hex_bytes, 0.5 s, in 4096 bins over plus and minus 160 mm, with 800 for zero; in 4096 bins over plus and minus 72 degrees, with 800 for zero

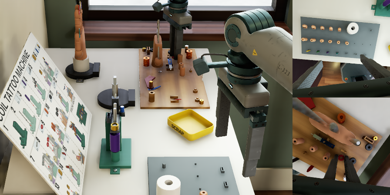R 114 746 1592, 0 100 0, -41 0 91, 22. L 188 589 805, 0 100 0, -26 0 97, 128. Base. Camera 767, 1 50 86, 100 -1 0

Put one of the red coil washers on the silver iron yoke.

8028007528047FD801DFC800800800800800800000800800800
